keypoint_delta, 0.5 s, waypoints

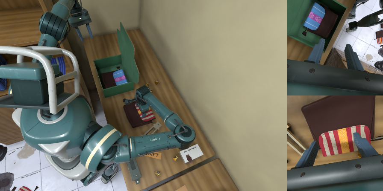R 55 880 438, 0 100 0, -42 1 91, 80. L -285 611 767, 26 90 -34, -80 0 -61, 46. Base. Camera 965, 7 85 53, 100 -8 0

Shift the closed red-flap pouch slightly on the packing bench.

R499569502500500500501500500 L500500500 B500500500
